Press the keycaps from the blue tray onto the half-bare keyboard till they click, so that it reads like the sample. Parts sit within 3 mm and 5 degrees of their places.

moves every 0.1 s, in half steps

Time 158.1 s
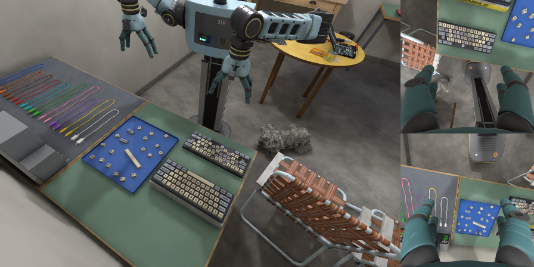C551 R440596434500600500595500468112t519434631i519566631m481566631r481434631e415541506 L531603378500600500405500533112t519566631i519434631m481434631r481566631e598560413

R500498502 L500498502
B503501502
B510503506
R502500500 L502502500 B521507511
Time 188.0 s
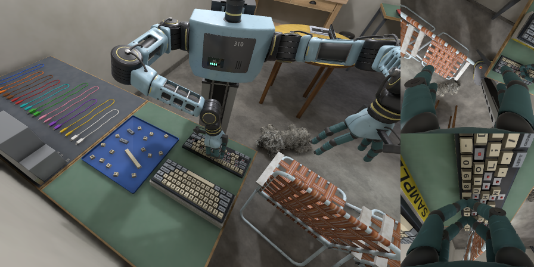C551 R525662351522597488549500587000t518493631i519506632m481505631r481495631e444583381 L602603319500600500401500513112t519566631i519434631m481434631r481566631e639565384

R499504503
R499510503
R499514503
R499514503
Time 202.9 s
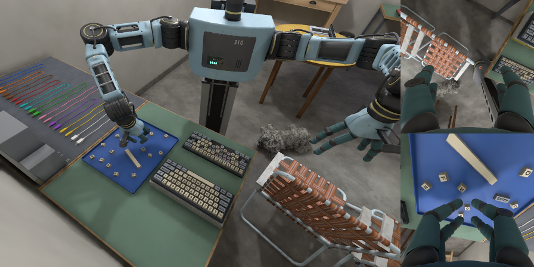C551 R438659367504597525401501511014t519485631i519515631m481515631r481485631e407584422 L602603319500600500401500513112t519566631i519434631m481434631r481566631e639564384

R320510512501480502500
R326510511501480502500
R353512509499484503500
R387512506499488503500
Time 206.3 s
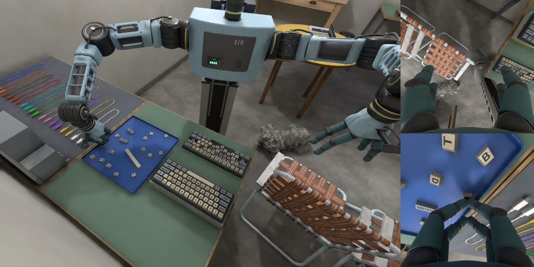C551 R399669371499597526400500498000t519494631i519507631m481506631r481494631e406586427 L602603319500600500401500513112t519566631i519434631m481434631r481566631e639564384

R501496502t500517491i500475486m500476486r500524486
R504490502
R516480499t500514493i500478488m500480489r500520489
R536470497500504500500t500510496i500485493m500487494r500513494
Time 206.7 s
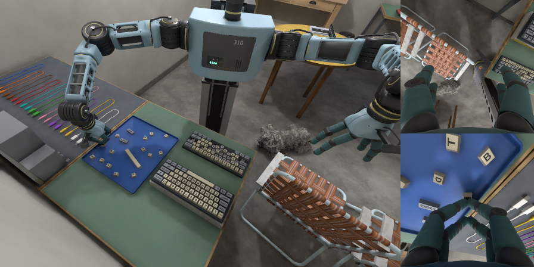C551 R400667371499597526400500498000t519494631i519507631m481505631r481495631e406586428 L602603319500600500401500513112t519566631i519434631m481434631r481566631e639564384

R571470494500508500500t500508497i500487494m500489495r500511495
R606474489500512500500
R636478484502514499500t500510495i500485492m500486493r500514493e505490471
R654480483502516499500t500511495i500482492m500484492r500516492e512490455
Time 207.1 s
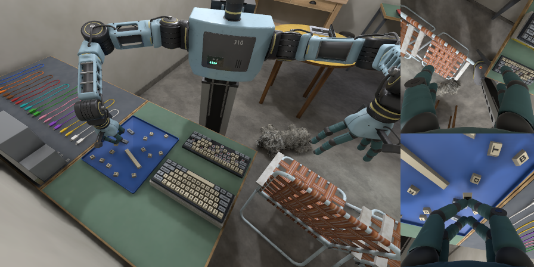C551 R419663368501597526400500505000t519494631i519507631m481506631r481494631e406585427 L602603319500600500401500513112t519566631i519434631m481434631r481566631e639564384

R663484482502518499500t500513493i500480489m500482490r500518490e516490443
R667486482500520500500t500514493i500478488m500480489r500520489
R667488482499520498500t500516492i500476486m500478487r500522487
R667488482501518497500t500516491i500475485m500477486r500523486
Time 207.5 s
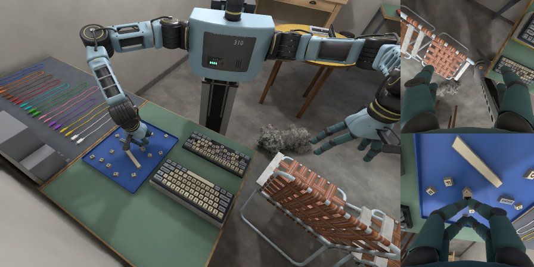C551 R448660365503597525401499516000t519494631i519507632m481505631r481495631e410583416 L602603319500600500401500513112t519566631i519434631m481434631r481566631e639564384

R667488482501518497500
R667490482501518497500e558498408
R669492480499518498500
R668492479499518498500
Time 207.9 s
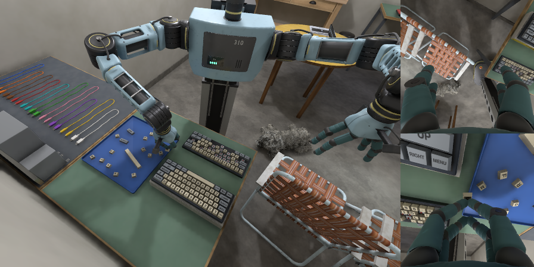C551 R478659361506597525404499527000t519494631i519507632m481505631r481495631e419583400 L602603319500600500401500513112t519566631i519434631m481434631r481566631e639564384

R667494482499520498500
R667494482499520498500
R667496482499520498500
R669498480498518497500e621508433
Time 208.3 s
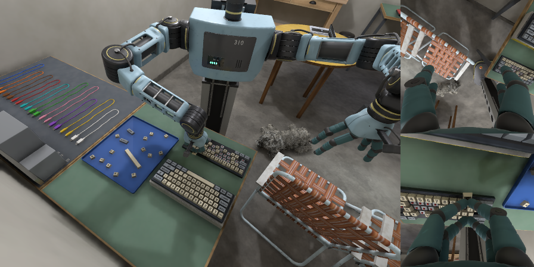C551 R507658357508597525407498538000t519494631i519507632m481505631r481495631e437585385 L602603319500600500401500513112t519566631i519434631m481434631r481566631e639564384

R668500479498518497500
R662502480498518497500
R636504484499516498500
R604506490499512498500
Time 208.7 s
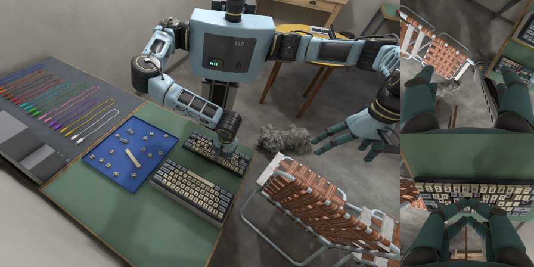C551 R534659353511597524412499547000t519494631i519507632m481505631r481495631e460587376 L602603319500600500401500513112t519566631i519434631m481434631r481566631e639565384

R564508493499508498500
R533508496
R512510500
R504512502t500512494i500481490m500483491r500517491
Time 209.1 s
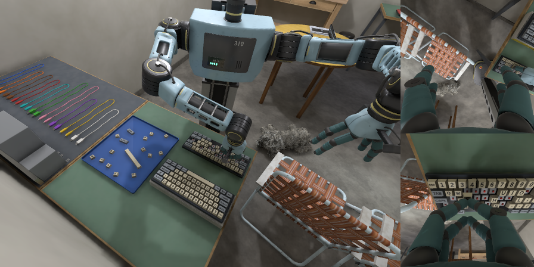C551 R540660352512597523413499549000t519494631i519507632m481505631r481495631e468589375 L602603319500600500401500513112t519566631i519434631m481434631r481566631e639565384

R499512503t500508497i500487494m500489495r500511495
R498510501
hold
Rt500508496
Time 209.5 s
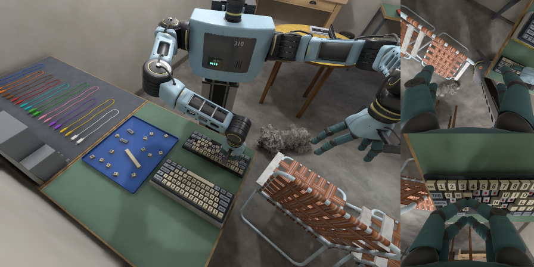C551 R540662352512597523413499549000t519494631i519507632m481506631r481494631e468590375 L602603319500600500401500513112t519566631i519434631m481434631r481566631e639565384

hold
hold
hold
hold
R495500503
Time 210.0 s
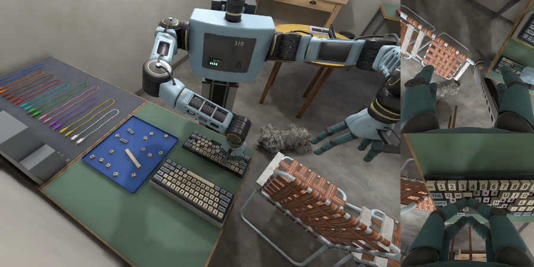C551 R540662352512597523413499549000t519494631i519507632m481506631r481494631e468590375 L602603319500600500401500513112t519566631i519434631m481434631r481566631e639565384

hold
hold
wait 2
R500504504
R500508504499498498500
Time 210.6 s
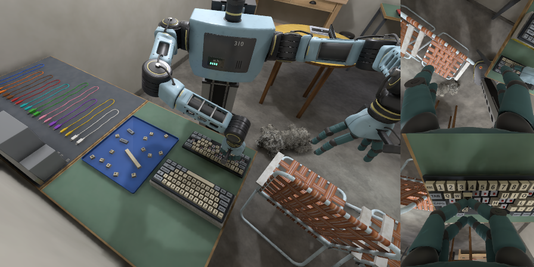C551 R540662352512597523413499549000t519494631i519507632m481506631r481494631e468590375 L602603319500600500401500513112t519566631i519434631m481434631r481566631e639565384

R500512504
R499514503
R498516504
R498518504
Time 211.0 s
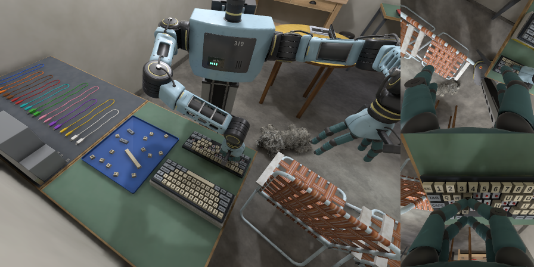C551 R540665353513597523412500548000t519494631i519507632m481506631r481494631e468592375 L602603319500600500401500513112t519566631i519434631m481434631r481566631e639565384

R498518504
R498522504t500510495i500485492m500486493r500514493
Rt500511495i500483492m500484492r500516492
Rt500513494i500480490m500482490r500518490
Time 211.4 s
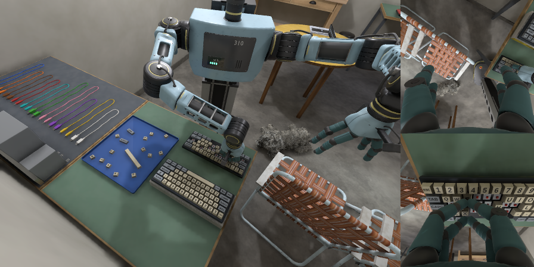C551 R540666353513597522412501548000t519494631i519507631m481505631r481494631e468592375 L602602320500600500401500513112t519566631i519434631m481434631r481566631e639565384

R498508504t500514493i500478489m500480489r500520489
R499500498500500500500t500515493i500477488m500479488r500521488
hold
hold
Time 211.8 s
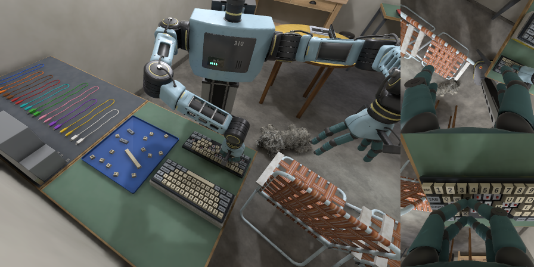C551 R540666353512597521412500548000t518494631i519508631m481505631r481495631e468592375 L602603319500600500401500513112t519566631i519434631m481434631r481566631e639565384

hold
hold
R497498502502500499500t500516491i500474485m500477486r500523486
R498494504
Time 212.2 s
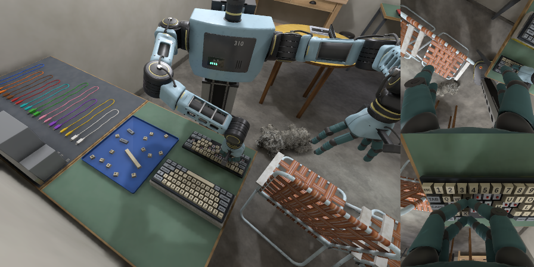C551 R540666353512597522412500548000t518494631i519507631m481505631r481495631e468592375 L602603319500600500401500513112t519566631i519434631m481434631r481566631e639565384

R498486504502500499500
R498478504
R498478504
Rt500513494i500478488m500479488r500521488
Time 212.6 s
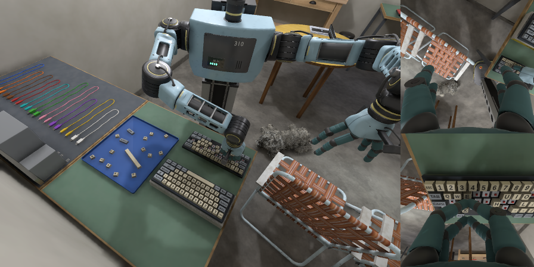C551 R540663353513597523412500548000t518496630i519506631m481505631r481495631e467591375 L602603319500600500401500513112t519566631i519434631m481434631r481566631e639565384

Rt500514492i500476486m500477486r500523486
hold
hold
R484490505500494500500
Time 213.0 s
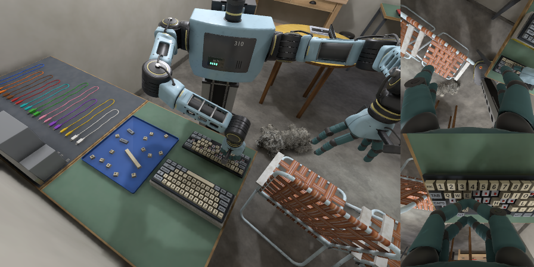C551 R540663353513597523412500548000t518496630i519506631m481505631r481495631e467590375 L602603319500600500401500513112t519566631i519434631m481434631r481566631e639565384

R466480509500486500500t500508495i500483491m500484491r500516491
R430474512500474500500t500497499i500498497m500499497r500501497
R393474517500462500500t500489501i500509500m500509500r500491500
R362478519500452500500t500489501i500510500m500511500r500489500
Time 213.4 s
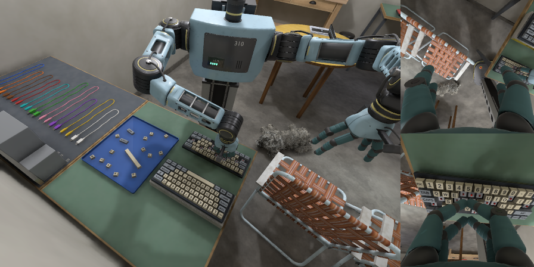C551 R530659354510597524407500536000t518492630i519507630m481507630r481493630e458588376 L602603319500600500401500513112t519566631i519434631m481434631r481566631e639565384

R342482522501446502500t500492501i500509501m500509501r500491501
R333488526501444502500r500495501
R330492525501442502500t500500501m500501500
R327498524503440501500t500501500e397484561
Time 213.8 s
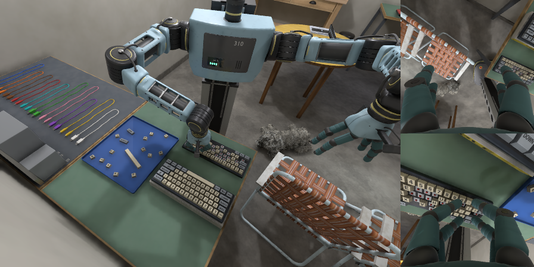C551 R501656358501597525400501503015t518484631i519515631m481516631r481484631e438585384 L602603319500600500401500513112t519566631i519434631m481434631r481566631e639565384

R329502523503440501500e408486568
R329506523501442502500i500499500r500501500e413488577
R329508523501442502500e421494582
R329514521501440502500e427500587
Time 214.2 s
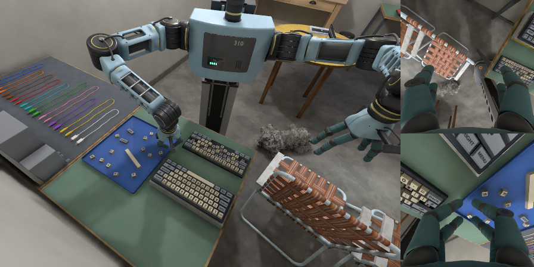C551 R471657361493597524405501468014t518485631i519515631m481515631r481485631e421582398 L602603319500600500401500513112t519566631i519434631m481434631r481566631e639565384

R336520519502442503500e439502584
R362524517500452504500e456502569
R398524514499464503500
R440520509501476502500
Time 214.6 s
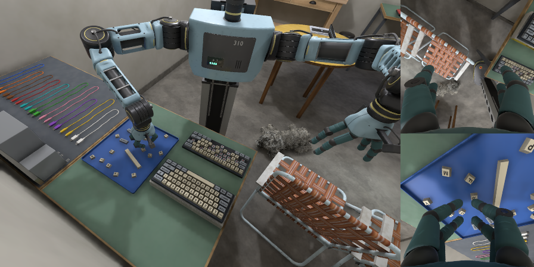C551 R446661364486597521419500441013t518485631i519515631m481515631r481485631e412583412 L602602319500600500401500513112t519566631i519434631m481434631r481566631e639565384

R468516506501486502500
R487516506
R493514507
R495512508
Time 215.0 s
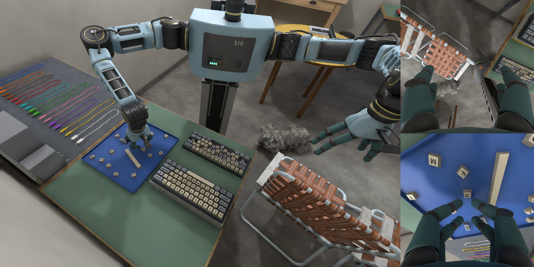C551 R442664365484597520423500436013t518485631i519515631m481515631r481485631e411584413 L602603319500600500401500513112t519566631i519434631m481434631r481566631e639565384

R497510507
R498506504
hold
hold
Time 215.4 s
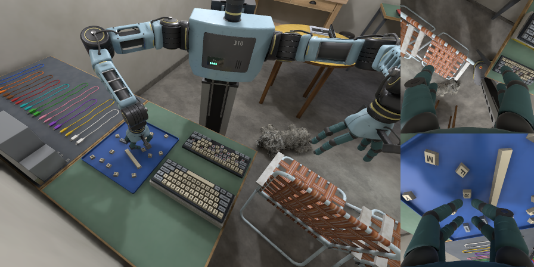C551 R441666365484597520423500437013t518485631i519515631m481515631r481485631e411584414 L602603319500600500401500513112t519566631i519434631m481434631r481566631e639565384

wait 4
R501500502
hold
hold
R501498502
hold
R501500502
R500508504
R499516506
R498518504
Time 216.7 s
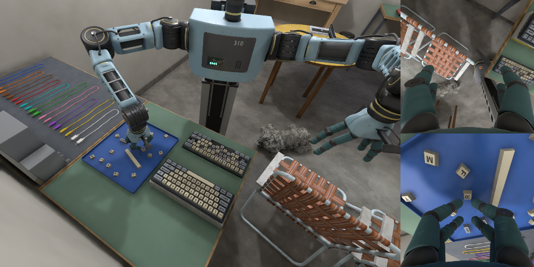C551 R441667366484597520423500437013t518485631i519515631m481515631r481485631e411585413 L602603319500600500401500513112t519566631i519434631m481434631r481566631e639565384

R499514503t500505500i500495500m500496500r500505500
R499508503
R499504503m500496500r500505500
R499502503t500505500i500495500m500496500r500505500
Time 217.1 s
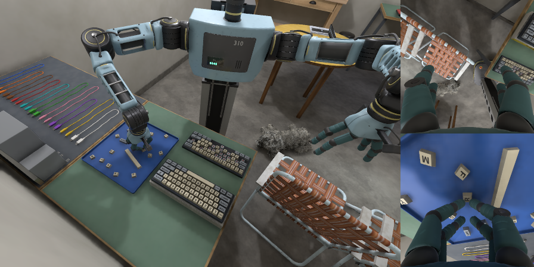C551 R441669366484597520423500436005t518489631i519511631m481512631r481489631e411585413 L602603319500600500401500513112t519566631i519434631m481434631r481566631e639565384

Rt500505500i500495500m500496500r500505500
Rt500505500i500495500m500496500r500505500
Ri500496500m500496500r500504500
Rm500496500
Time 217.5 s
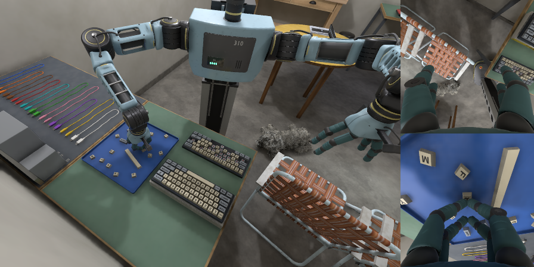C551 R441669366484597520423500437000t518493632i519507632m481508631r481494632e411585413 L602603319500600500401500513112t519566631i519434631m481434631r481566631e639565384

Rt500504498i500494497m500496498r500505497
R501496502t500509495i500486492m500487493r500514492
R503492501500502500500t500515492i500478487m500480488r500522487
R513480502500512500500t500516491i500476485m500478487r500523486
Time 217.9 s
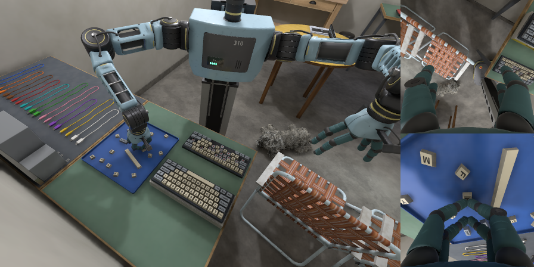C551 R442668366484597520422500437000t518494631i519507631m481506630r481496630e411585413 L602603319500600500401500513112t519566631i519434631m481434631r481566631e639565384

R531470500500528500500t500512495i500482491m500485493r500516492
R562468497500552500500t500508496i500488494m500491496r500510495
R591472495500576500500
R620478492500596500500i500487494m500490495r500511495e532496445
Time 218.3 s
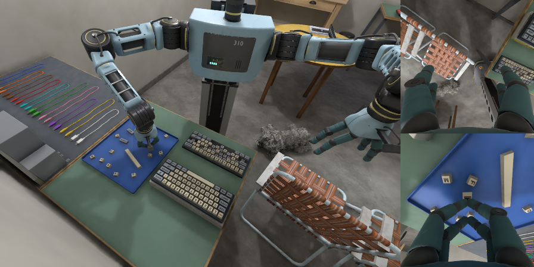C551 R453663365491597524406500467000t518494631i519507631m481507630r481496631e413584410 L602603319500600500401500513112t519566631i519434631m481434631r481566631e639565384

R636480489500608500500t500510495i500484492m500487493r500514493
R644482486500614500500t500511494i500482490m500485492r500516491
R648484484499618498500t500513494i500480489m500483491r500518490
R648486481499618498500t500514492i500477487m500481489r500520488
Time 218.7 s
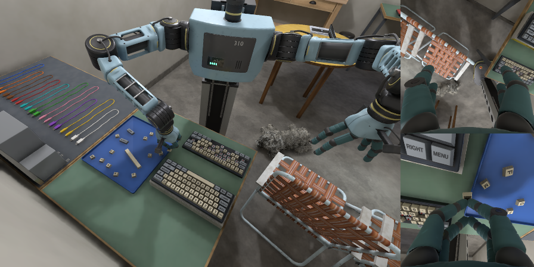C551 R479660362508597524407499536000t518494631i519507631m481507630r481496631e420585400 L602603319500600500401500513112t519566631i519434631m481434631r481566631e639565384

R646488478501618497500t500516492i500475486m500479488r500522487
R645488476501618497500e551502450
R644492475499618498500e561494446
R640492472499618498500
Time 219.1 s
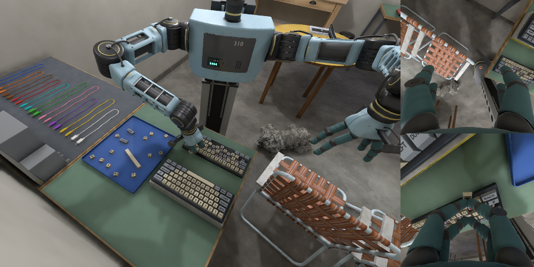C551 R505659357521597513454499589000t518494631i519507632m481506630r481496630e429585390 L602603319500600500401500513112t519566631i519434631m481434631r481566631e639565384

R638494472498618497500
R635496471498618497500
R630500471496614498500
R608504478499598498500
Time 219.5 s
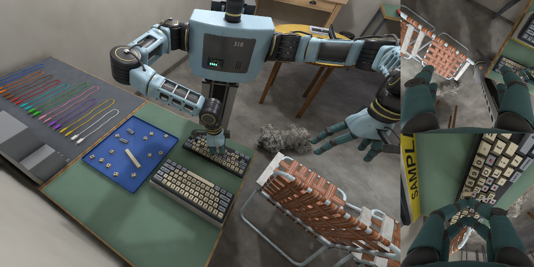C551 R529658351524597495522499597000t518494631i519507632m481506630r481496630e444584381 L602603319500600500401500513112t519566631i519434631m481434631r481566631e639565384

R581506483498574497500
R549508491498546497500
R523508495497526499500
R507510500t500513493i500478488m500482490r500519489
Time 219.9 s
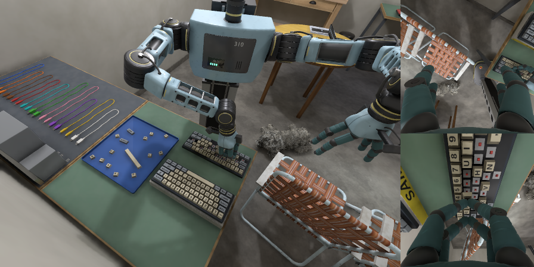C551 R538660349522597488549500587000t518494631i519507632m481506630r481496630e455584377 L602603319500600500401500513112t519566631i519434631m481434631r481566631e639565384

R500512500t500509496i500485493m500489495r500512494
R498512501t500507497i500488494m500491496r500510495
R498510501
Rr500510495
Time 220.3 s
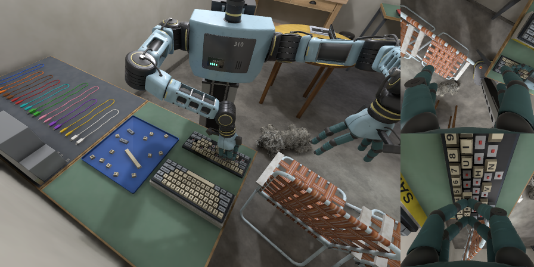C551 R538662349522597488549500587000t518494631i519507632m481507630r481496631e455585377 L602603319500600500401500513112t519566631i519434631m481434631r481566631e639565384

hold
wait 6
R498504501
R500510500
R500514500499502498500
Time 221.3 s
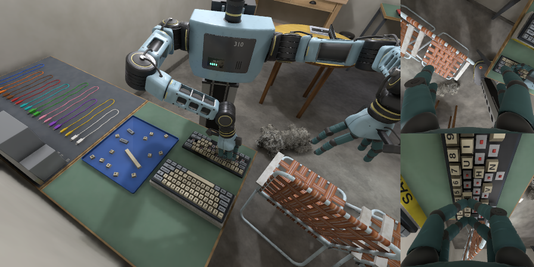C551 R538663349522597487549500587000t518494631i519507631m481507630r481496631e456586377 L602603319500600500401500513112t519566631i519434631m481434631r481566631e639565384

R501514502
R499516503
R499516503500500500500
R498518501
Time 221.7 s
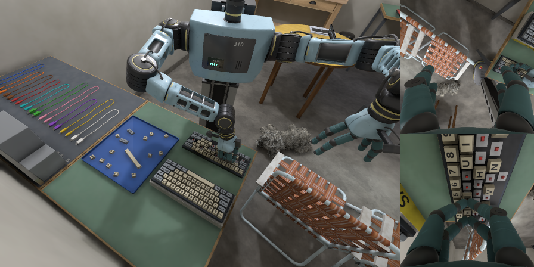C551 R538665349523597487550500587000t518494631i519507631m481507630r481496631e456587377 L602603319500600500401500513112t519566631i519434631m481434631r481566631e639565384

R498522501t500509496i500486493m500488494r500512494
R498522501t500511495i500483492m500486493r500515492
Rt500513494i500481491m500484492r500517491
R498508501t500514493i500479489m500481490r500519489
